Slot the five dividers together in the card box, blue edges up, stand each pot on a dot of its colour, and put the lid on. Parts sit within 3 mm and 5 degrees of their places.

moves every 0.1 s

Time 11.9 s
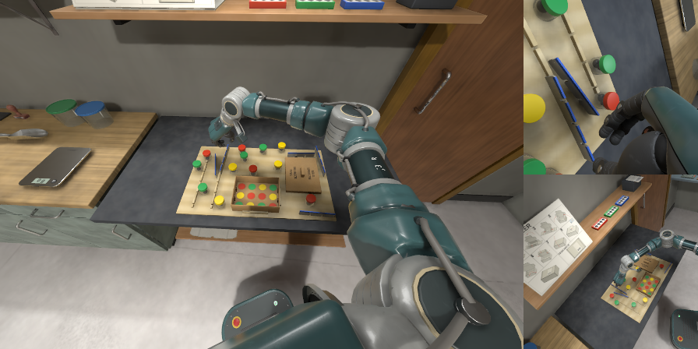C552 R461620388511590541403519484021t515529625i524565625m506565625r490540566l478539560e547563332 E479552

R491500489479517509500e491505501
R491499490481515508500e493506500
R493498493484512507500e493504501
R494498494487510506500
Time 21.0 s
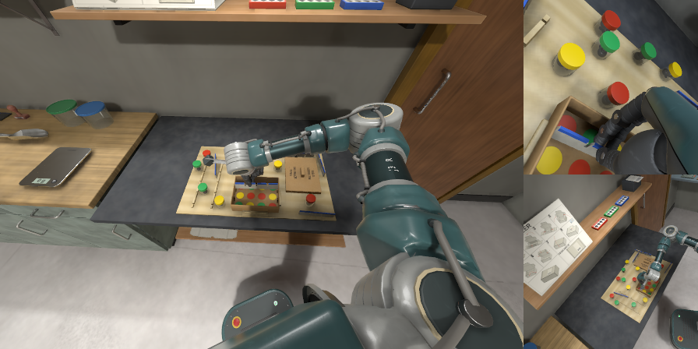C552 R486635348506599484517515598000t516540624i526551625m508554625r490543556l478542551e559562329 E479552

R500498501496501501500
R500497502492501502500
R500496503490501503500
R500496502490500503500e505494499
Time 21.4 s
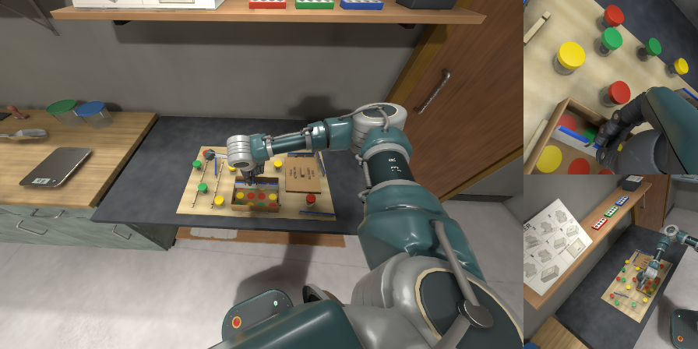C552 R486635349504597475517524596000t516540624i526551625m508554625r490543556l478542551e561561329 E479552

R500497501493500502500e504496499
hold
hold
hold
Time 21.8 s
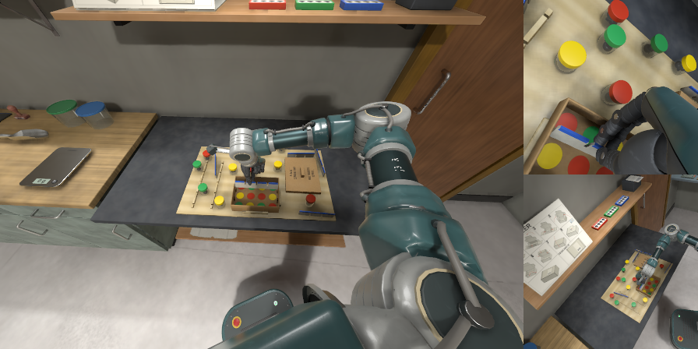C552 R486634349502595469517530594000t516540624i526551625m508554625r490543556l478542551e561561329 E479552

R499501499501500501500
R499502499501499502500
R500503499
R500503499501500500500
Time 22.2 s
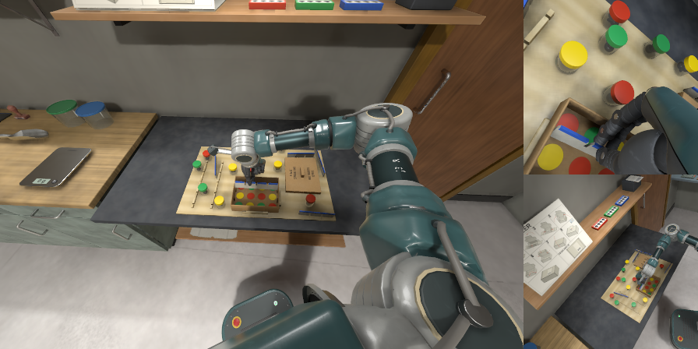C552 R486635349500595470515530594000t516540624i526551625m508554625r490543556l478542551e562561328 E479552

R499502496508500499500
R498500493514500499500
R499499493511500500500t506523491i494487494
hold
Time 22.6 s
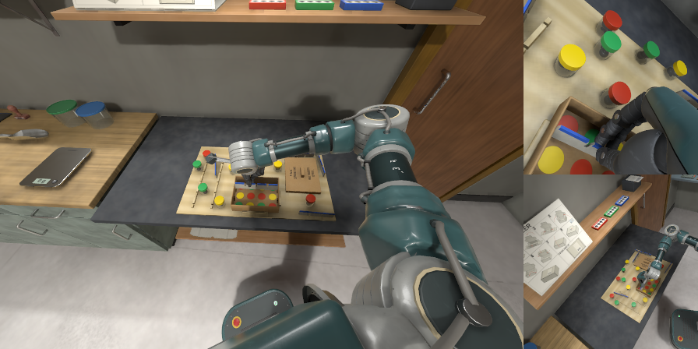C552 R486636348501598483516517597000t516540624i524552626m508554625r490543556l478542551e562562329 E479552

hold
Ri499488495m497489494
R499500498501500499500
R499500496505500499500
